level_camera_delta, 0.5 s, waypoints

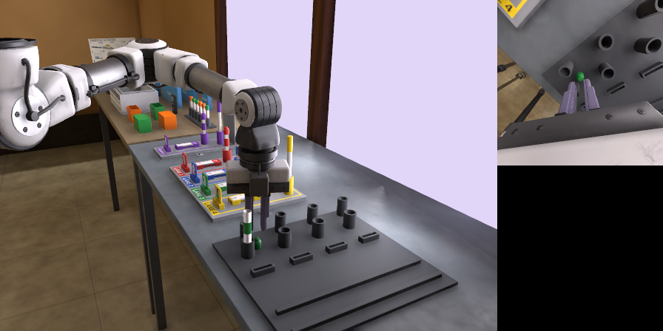R 13 376 660, -1 100 1, 100 1 6, 15. Base. Camera 1239, 0 36 93, 100 1 0

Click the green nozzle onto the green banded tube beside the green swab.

R500528503
